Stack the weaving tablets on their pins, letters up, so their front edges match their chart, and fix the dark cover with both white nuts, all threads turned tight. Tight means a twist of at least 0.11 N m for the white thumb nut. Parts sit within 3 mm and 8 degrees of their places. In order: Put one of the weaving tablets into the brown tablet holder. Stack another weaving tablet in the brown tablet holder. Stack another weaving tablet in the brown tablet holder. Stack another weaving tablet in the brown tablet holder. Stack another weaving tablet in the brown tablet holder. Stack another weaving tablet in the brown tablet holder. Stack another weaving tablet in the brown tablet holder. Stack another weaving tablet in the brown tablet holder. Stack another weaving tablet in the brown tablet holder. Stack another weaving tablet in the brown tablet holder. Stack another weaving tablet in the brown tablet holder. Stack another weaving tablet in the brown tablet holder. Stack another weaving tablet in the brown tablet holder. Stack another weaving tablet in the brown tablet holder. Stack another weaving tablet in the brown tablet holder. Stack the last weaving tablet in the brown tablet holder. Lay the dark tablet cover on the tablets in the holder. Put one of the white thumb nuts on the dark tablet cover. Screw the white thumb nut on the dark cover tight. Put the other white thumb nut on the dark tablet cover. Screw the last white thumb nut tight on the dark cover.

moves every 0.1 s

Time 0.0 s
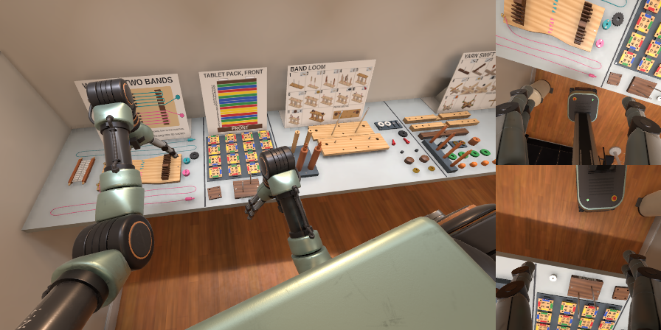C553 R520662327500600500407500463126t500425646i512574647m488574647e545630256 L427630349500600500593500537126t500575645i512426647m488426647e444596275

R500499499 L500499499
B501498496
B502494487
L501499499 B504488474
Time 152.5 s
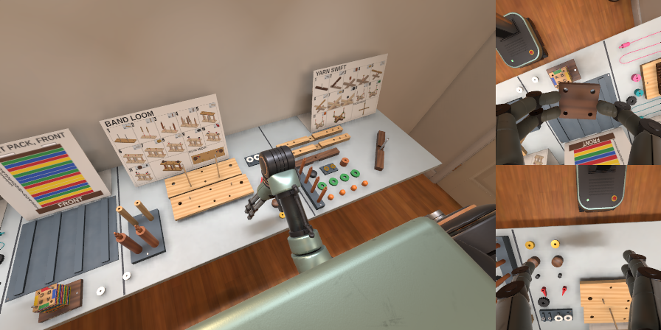C553 R520662328500600500407500463126t500425646i512574647m488574647e546630257 L348642266499600500400499504046t500533630i512469630m488469631e375586191

L547488530502491499500
L549488531505487499500
L548489530508485499500
L547489529510485497500
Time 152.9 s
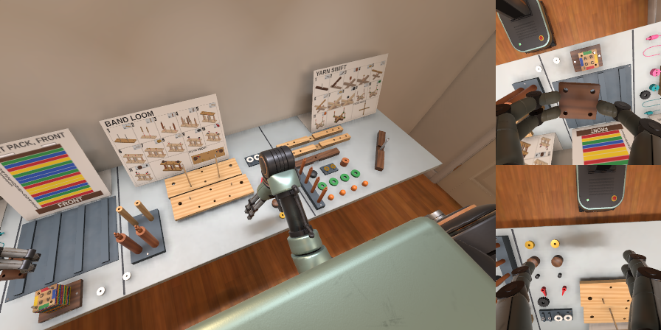C553 R520662327500600500407500463126t500425646i512574647m488574647e546630257 L367638278500600506401501488046t500533630i512469630m488469631e382599199

L547489528511485495500
L545490527511486494500
L536492522508487494500
L526494516506488494500
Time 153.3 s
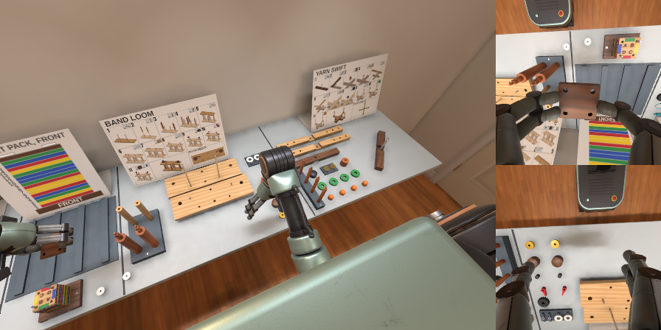C553 R520662327500600500407500463126t500425646i512574647m488574647e545630257 L384634290504598520405511470046t500533630i512469630m488469631e390609206

L514496508
L505498502502497499500
hold
L500499499500500500500
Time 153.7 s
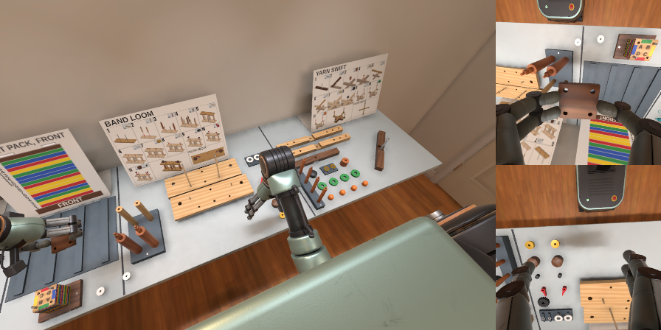C553 R520662327500600500407500463126t500425646i512574647m488574647e545630257 L387633292506597524408515463046t500533630i512469630m488469631e392610207

hold
hold
hold
hold
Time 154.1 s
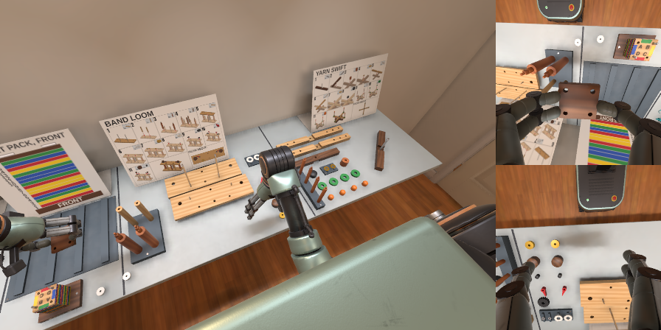C553 R520662327500600500407500463126t500425646i512574647m488574647e545630257 L387633292506597523408515464046t500533630i512469630m488469631e392610207

L501499498
hold
hold
hold
L492504495498500501500
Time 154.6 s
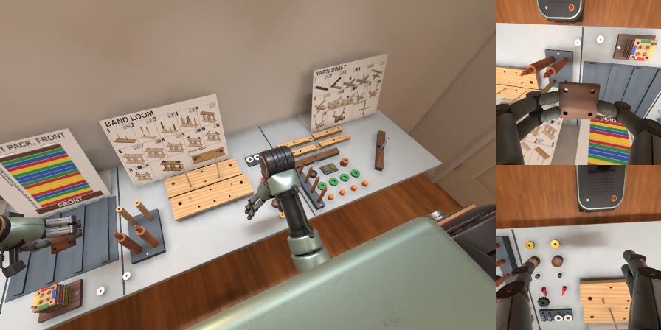C553 R520662327500600500407500463126t500425646i512574647m488574647e545630257 L387633292506597523408515464046t500533630i512469630m488469631e392610207

L482510490495500503500
L470517485492500504500
L463520481490499503500
L458522479489498503500
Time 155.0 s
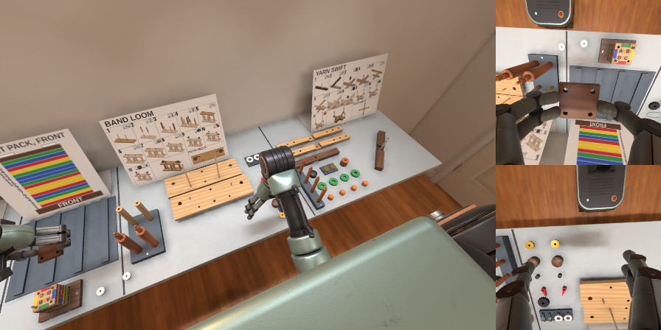C553 R520662327500600500407500463126t500425646i512574647m488574647e545630257 L376640287502599514408507462046t500533630i512469630m488469631e389608205

L459523479490497502500
L463528480491498502500
L468533480493499501500
L478538481
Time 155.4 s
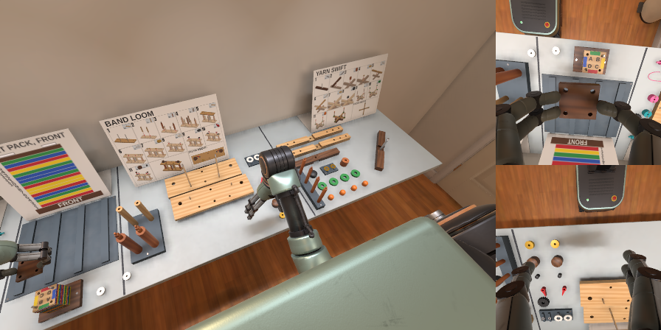C553 R520662327500600500407500463126t500425646i512574647m488574647e546630257 L360651278501600501409501459046t500533630i512469630m488469631e388606204

L486539483499501501500
L494532487500503501500
L500521492500504501500
L502511496
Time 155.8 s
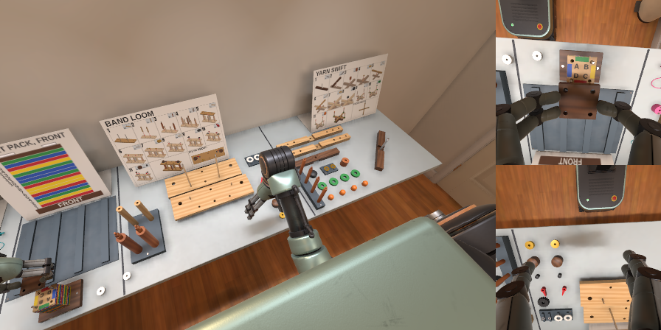C553 R520662328500600500407500463126t500425646i512574647m488574647e546630257 L356665273500600500407500462046t500533630i512469630m488469631e390608201

hold
hold
hold
hold
hold
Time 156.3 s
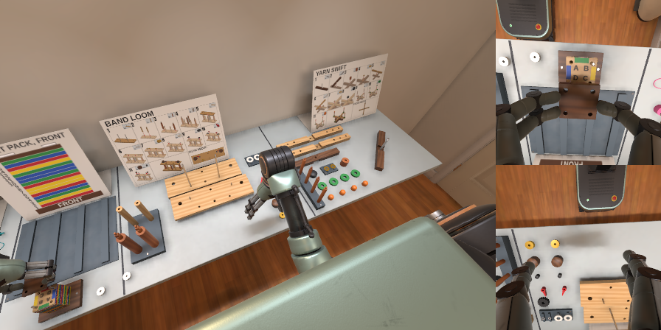C553 R520662328500600500407500463126t500425646i512574647m488574647e546630257 L356666273500600500407500463046t500533630i512469630m488469631e390608201

L504499493
L506500487
L506502482501500499500
L506503483
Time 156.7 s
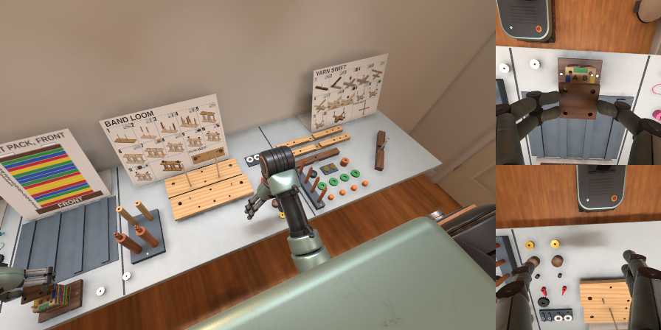C553 R520662327500600500407500463126t500425646i512574647m488574647e545630257 L357667268500600500407500463046t500533630i512469630m488469631e389606196

L505506486
L504508491
L502508496
L502506499
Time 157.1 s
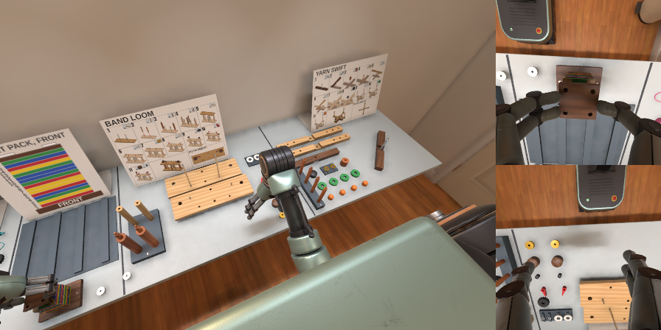C553 R520662328500600500407500463126t500425646i512574647m488574647e545630257 L358670265501600501407501463046t500533630i512469630m488469631e389604192

L502504500
L501503500
L501503499
L501503499
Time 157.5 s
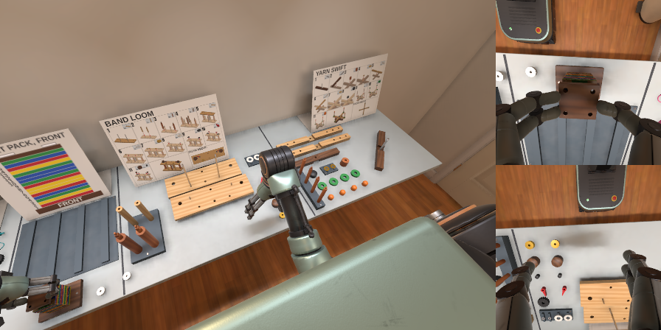C553 R520662328500600500407500463126t500425646i512574647m488574647e545630257 L358672265501600501407501463046t500533630i512469630m488469631e390606192

L501503499
L501503500
L501503500
L502503500
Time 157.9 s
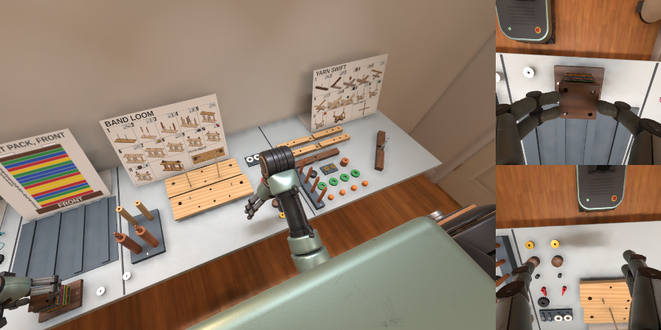C553 R520662328500600500407500463126t500425646i512574647m488574647e545630257 L358674265501600501407501463046t500533630i512469630m488469631e391607193

L502502499
L502502499t500496498m500503499
L501501499t500499500i500501500m500501500
Lt500501501i500499500m500499500
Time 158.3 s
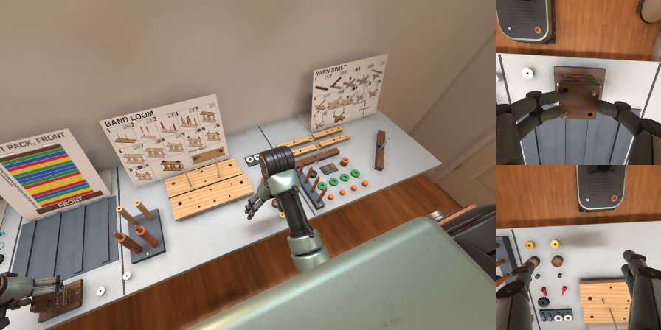C553 R520662328500600500407500463126t500425646i512574647m488574647e545630257 L358675265501600501407501463047t500533630i512469631m488469631e391607193

Lt500502503i500498502m500498502
L501499499t500504505i500496504m500496504
Lt500503503i500495505m500495505
Lt500502502
Lt500499499
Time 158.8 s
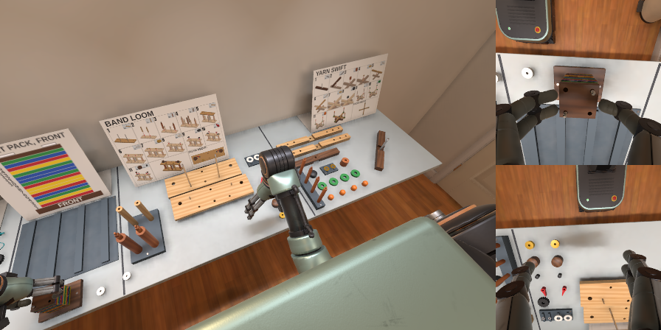C553 R520662328500600500407500463126t500425646i512574647m488574647e545630257 L358675265501600501407501463056t500537634i512464636m488464636e391607193

Lt500504503i500495504m500495504
Lt500515509i500484510m500483510
Lt500528512i500472511m500472511
Lt500532508i500474508m500474508
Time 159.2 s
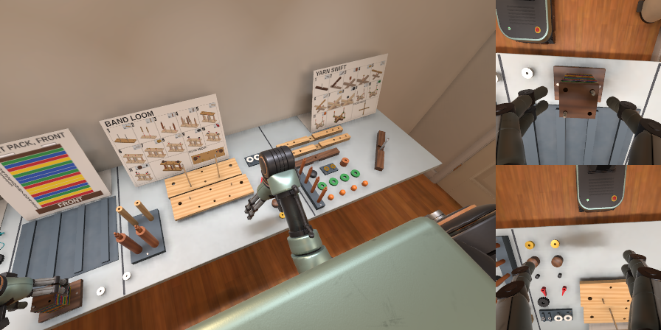C553 R520662328500600500407500463126t500425646i512574647m488574647e545630257 L358675265501600501407501463098t500557645i512442647m488441647e391607193

Lt500523503i500479502m500479502
hold
Lt500505499m500495499
hold
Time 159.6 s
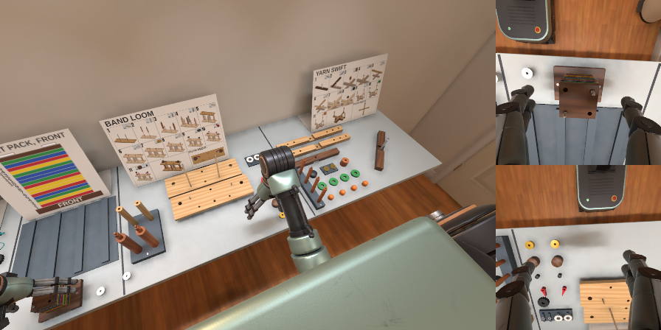C553 R520662328500600500407500463126t500425646i512574647m488574647e545630257 L358675265501600501407501463126t500574646i512427647m488426647e391607193

L502497500500501500500t500496500i500504500m500504500
L502486500500503500500t500488500i500511500m500512500
L504473500500506501500t500488500i500511500
L509460501500509501500t500490499i500510499m500510499
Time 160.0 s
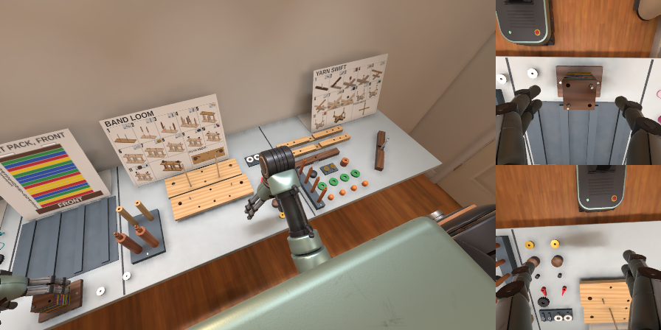C553 R520662328500600500407500463126t500425646i512574647m488574647e546630257 L359669265500600501405500468108t500563646i512438647m488438647e389605191

L517453502500512500500t500493499i500510499m500510499
L531457505500513500500t500495500i500510500m500511500
L543471507499512500500t500495500i500511500m500512500
L550492509t500494500i500512500m500512500
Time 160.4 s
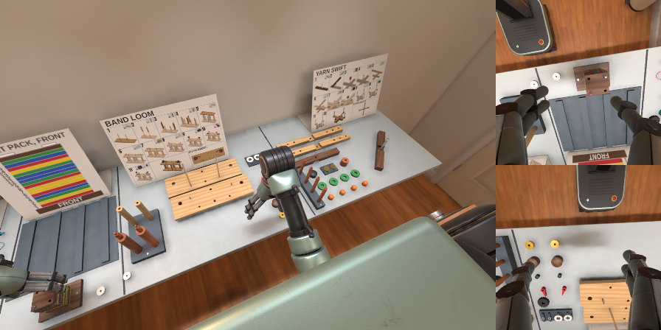C553 R520662328500600500407500463126t500425646i512574647m488574647e546630257 L372654268499600500401499485089t500556646i512450647m488451647e386600189

L549510510500500500500t500492500i500511500m500512500
L539530507500493500500t500492500i500512500m500512500
L528544504500489500500t500491500i500512500m500512500
L515550502500487500500t500491500i500512500m500512500
